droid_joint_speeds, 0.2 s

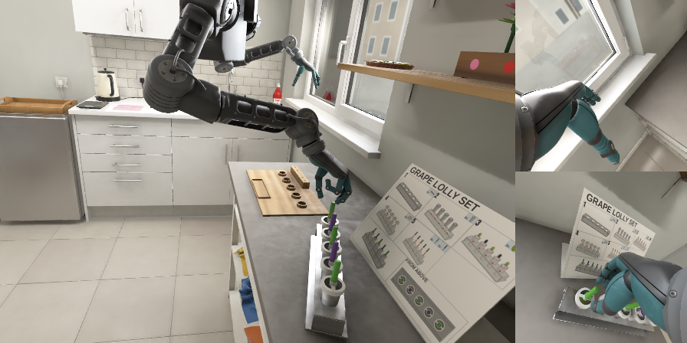R joints -13 56 -18 114 13 -55 59, 439 -369 174, 2 0 -100, 96 -26 2, 35, tips 15 22 124, 24 72 125, 6 72 125, -10 40 65. L joints -45 39 55 133 64 -74 -3, 323 499 384, 0 0 -100, -100 0 0, 96, tips 15 12 123, 21 -106 124, 4 -106 125, -13 -107 122. Torso joints 635. Base. Camera 334 -1195 553, -12 92 -37, 98 16 8

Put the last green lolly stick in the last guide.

[-0.85, 0.48, 0.56, 0.70, 0.02, -0.12, 0.40, 0.64, 0.000, 0.000, 0.000, 0.000, -0.006, -0.001, 0.005, -0.002, 0.000, 0.000, -0.002, 0.006, 0.00, 0.00, 0.00, 0.00, 0.00, 0.00, 0.00, 0.00, 0.000, 0.000, 0.000, 0.000, 0.000, 0.000, 0.000, 0.000, 0.000, 0.000, 0.000, 0.000, 0.000, 0.000, 0.000, 0.00]
